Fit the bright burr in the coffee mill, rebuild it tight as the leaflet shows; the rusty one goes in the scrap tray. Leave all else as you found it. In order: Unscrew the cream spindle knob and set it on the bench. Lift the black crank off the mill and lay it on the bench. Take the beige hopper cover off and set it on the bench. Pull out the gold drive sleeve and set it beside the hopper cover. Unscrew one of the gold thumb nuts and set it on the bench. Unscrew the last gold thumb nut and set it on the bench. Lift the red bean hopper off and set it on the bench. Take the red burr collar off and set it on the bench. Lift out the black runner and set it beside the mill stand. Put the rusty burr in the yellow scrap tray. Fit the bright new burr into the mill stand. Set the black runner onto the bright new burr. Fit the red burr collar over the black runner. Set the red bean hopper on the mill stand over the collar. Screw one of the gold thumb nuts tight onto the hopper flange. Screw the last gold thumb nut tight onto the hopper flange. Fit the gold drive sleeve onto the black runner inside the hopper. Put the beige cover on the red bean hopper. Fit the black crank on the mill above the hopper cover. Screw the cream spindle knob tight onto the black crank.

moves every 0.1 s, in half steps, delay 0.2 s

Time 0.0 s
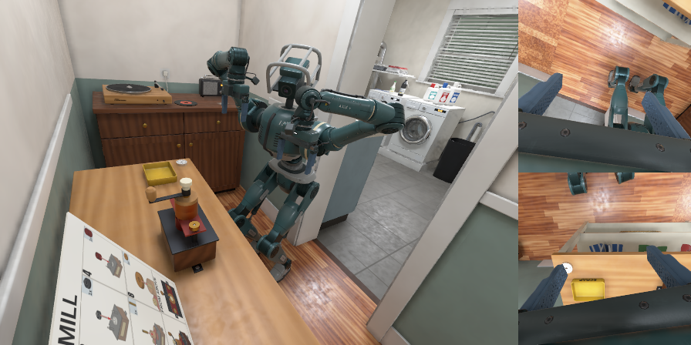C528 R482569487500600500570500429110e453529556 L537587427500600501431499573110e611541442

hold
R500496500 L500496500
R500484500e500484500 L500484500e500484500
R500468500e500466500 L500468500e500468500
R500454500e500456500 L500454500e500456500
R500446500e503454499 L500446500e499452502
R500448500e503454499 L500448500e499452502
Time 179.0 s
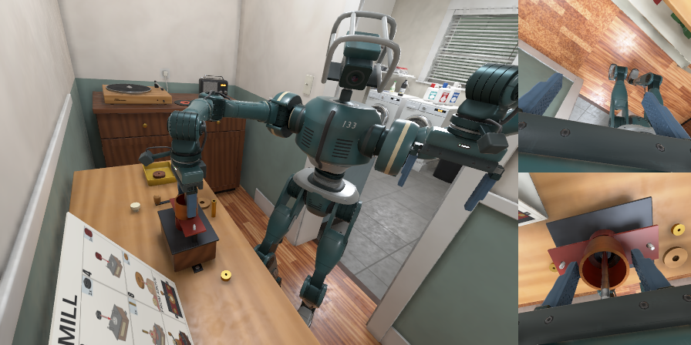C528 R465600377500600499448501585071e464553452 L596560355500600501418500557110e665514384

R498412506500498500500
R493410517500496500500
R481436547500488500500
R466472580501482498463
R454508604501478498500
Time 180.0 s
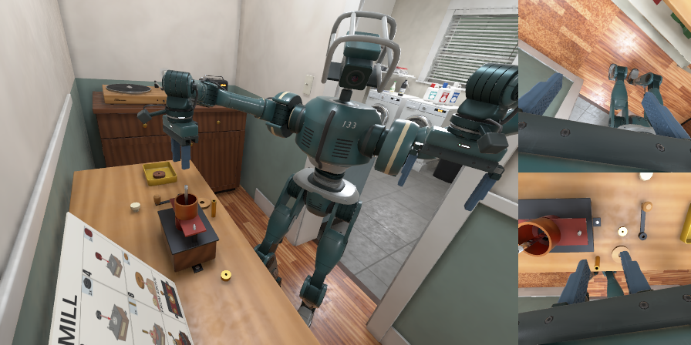C528 R453586406500600500430500571038e455548477 L597560355500600501418499557110e665514384

R487602530502492501500
R492604519
R496600509e499528509
R501594503
R500572500
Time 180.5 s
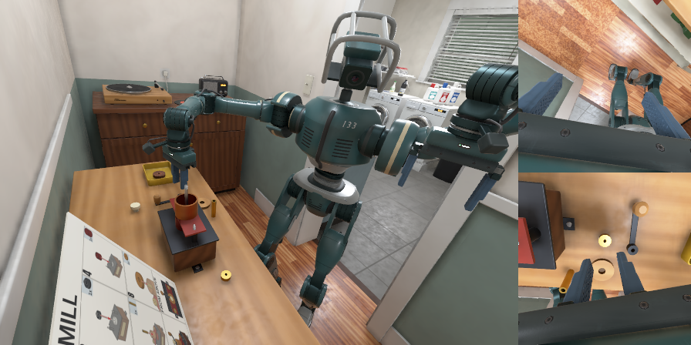C528 R449612415500600500424500565034e452559490 L596560355500600501418499557110e665514384

R500548500
R500524500
hold
R500500500
R500500500
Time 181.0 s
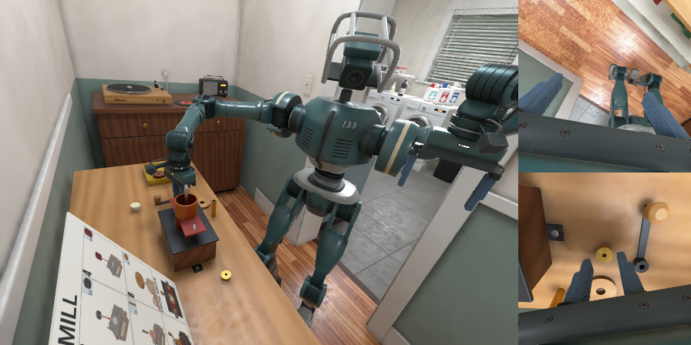C528 R449626415500600500424500566034e452564490 L596560355500600500418500557110e665514384

hold
R500510500
R500522500
R500530500
R498528499500498500466
R498518499
hold
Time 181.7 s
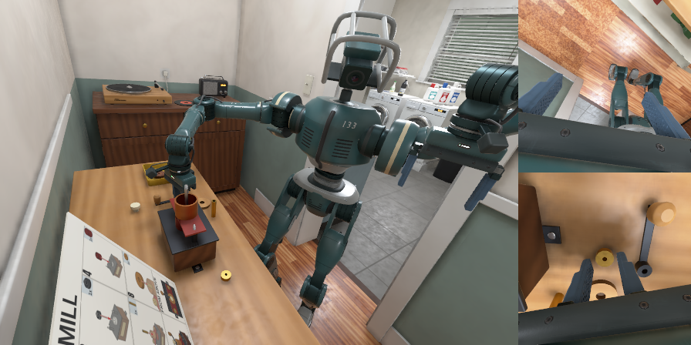C528 R449630415500600500425500566034e452565490 L596560355500600500418500557110e665514384

hold
R500502500
R500490500
R501474498500494500500
R504446491498470499500
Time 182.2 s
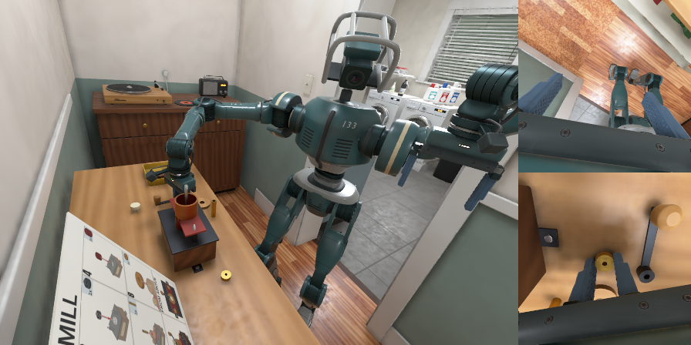C528 R448632415500600500424500565025e452566490 L597560355500600500418500557110e665514384

R504428483499438497500
R507424476501412498500
R507432471501398498500
R508440469500390500500e504474469
R507442471500388500500e505472467
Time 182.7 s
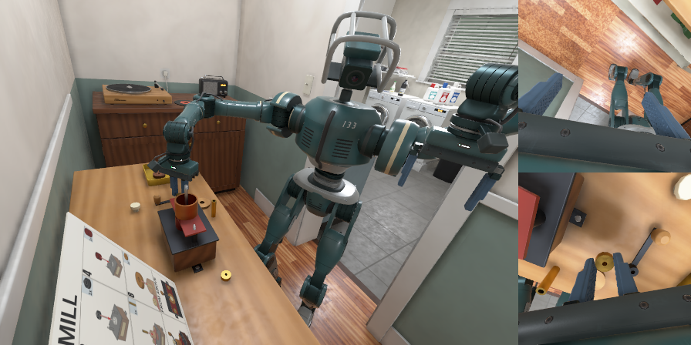C528 R449616411500600500402500521025e452562488 L596560355500600500418500557110e665514384

R507442471501388498500e507474468
R508442469499388497500
R507442468499390497500
R507442471500388500500
R507446471500388500500
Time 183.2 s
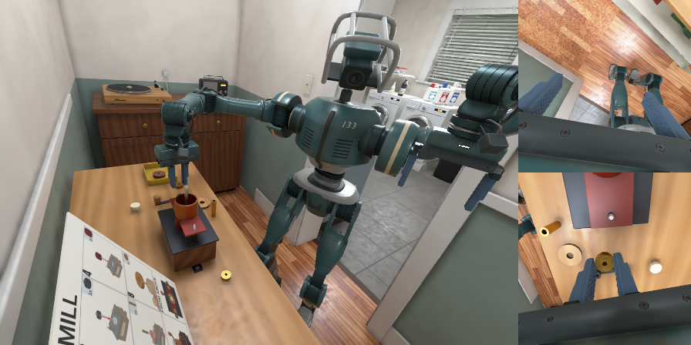C528 R452601404500600500431500428025e453555479 L596560355500600501418500557110e665514384

R508454469500388500500
R508462469501388498500
R507470471501388498500
R507480471501390498500
R508490469498390499500
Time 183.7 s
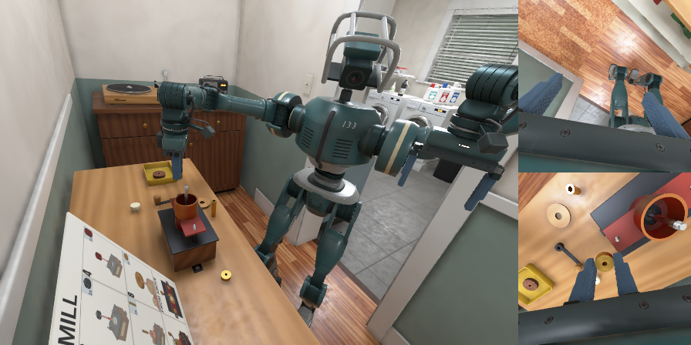C528 R454589396500600500525500403025e456550470 L596560355500600500418500557110e665514384

R507512471498396499500e510496478
R507532476500406500500e507506478
R503538485500436500500
R502536494500468500500
R501524498500488500500
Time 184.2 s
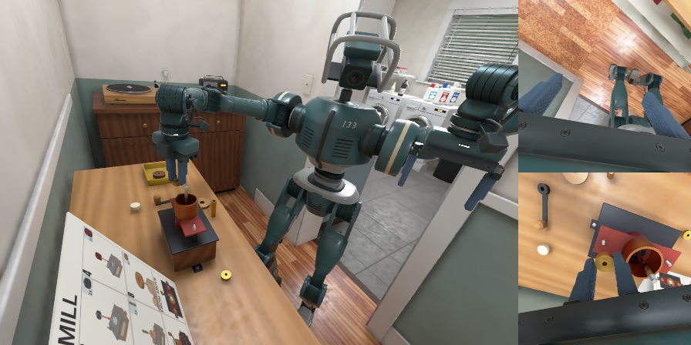C528 R455591389500600500592500460025e459550463 L596560355500600500418500557110e665514384

R500512500
R500504500
hold
hold
hold
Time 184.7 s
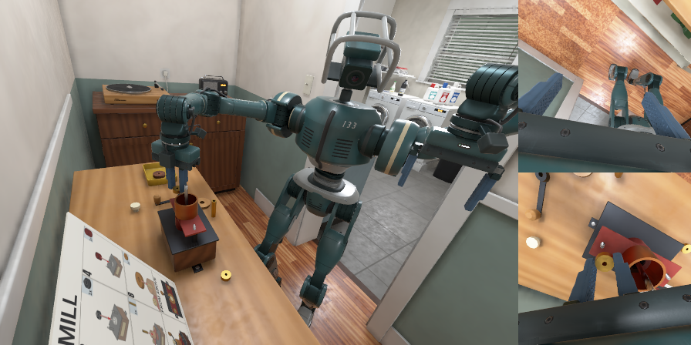C528 R456595388500600500595500469025e459553463 L596560355500600501418500557110e665514384

R503512509
R505522518
R502526516498500499500
R500520507
R500512500
R501504498
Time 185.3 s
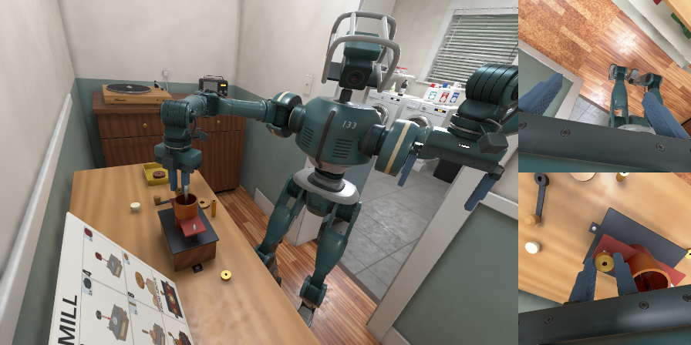C528 R456599391500600499595500468025e457554466 L596560355500600500418500557110e665514384

hold
R500500500
R500502500
R500508500
R502514501500508500500
R499512502499548502500
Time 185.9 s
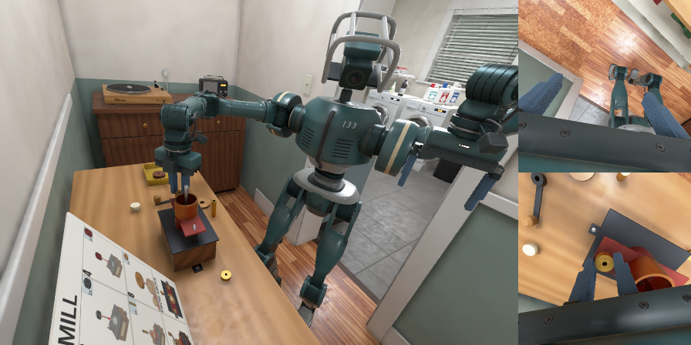C528 R456601391500600499595499468025e457555466 L596560355500600500418500557110e665514384

R500504500499592502500
R500504500502618501500
R500504500502622501500
R500504500501624503500
R499504502501622503500
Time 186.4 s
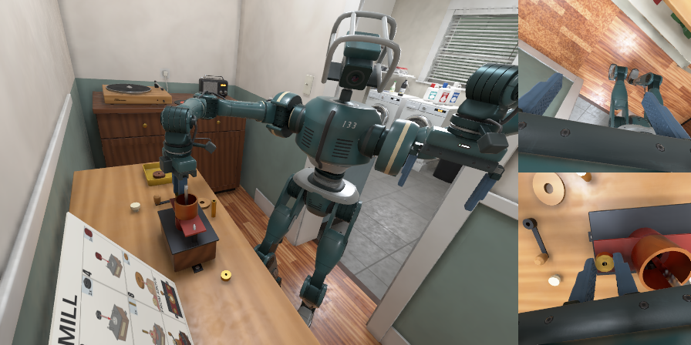C528 R456602391500600499555499417025e457556466 L597560355500600500418500557110e665514384

R499504502502622501500
R499504502502624501500e501496498
R499504502502622501500
R499504502502622501500
R499504502502622501500
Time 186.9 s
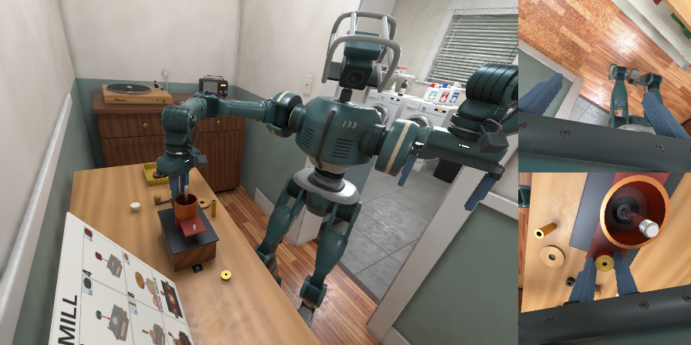C528 R456602391500600500450499413025e457556466 L597560355500600500418500557110e665514384

R501504503501622503500
R501504503501622503500
R501504503502624501500e501494503
R501504503502622501500
R501504503501620503500
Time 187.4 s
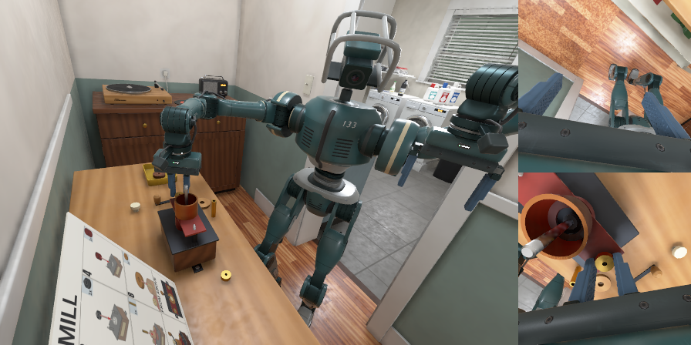C528 R456602391500600500400500506025e457556466 L596560355500600501418499557110e665513384

R501504503501622503500
R501504503502624501500
R501504503502622501500
R501504503502622501500
R502504501502622501500
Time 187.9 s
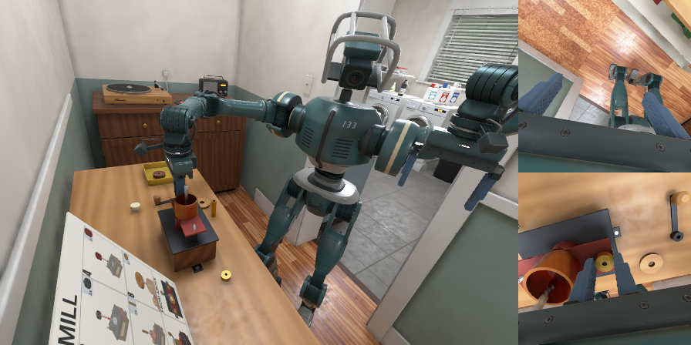C528 R456602391501600499460501592025e457555466 L597560355500600500418499557110e665514384

R502504501502622501500
R502504501502622501500e501492498
R502504501500614500500
R502504501500574500500
hold
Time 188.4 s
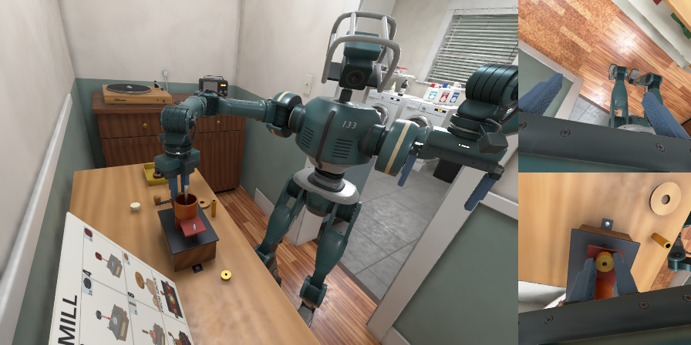C528 R456602391500600499563501577025e457554466 L597560355500600500418500557110e665514384

hold
hold
R502502501501452498510
R502500501501404498509
R500498500500382500500
